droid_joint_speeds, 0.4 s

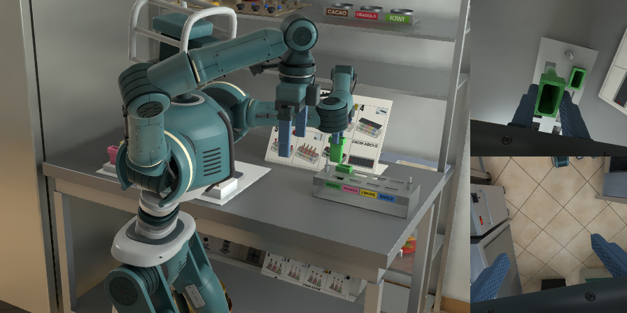R joints -16 141 43 82 -41 108 -153, 387 -294 492, 0 0 -100, 0 100 0, 110. L joints 94 -1 82 100 85 97 70, 329 538 210, 0 0 -100, 17 99 0, 29. Torso joints 420. Base. Camera 680 -1477 930, -30 88 -36, 94 33 2

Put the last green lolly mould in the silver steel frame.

[0.00, 0.00, 0.00, 0.00, 0.00, 0.00, 0.00, 0.00, -0.02, -0.01, 0.02, -0.05, 0.03, -0.02, 0.06, 0.79, 0.000, 0.000, 0.000, 0.000]
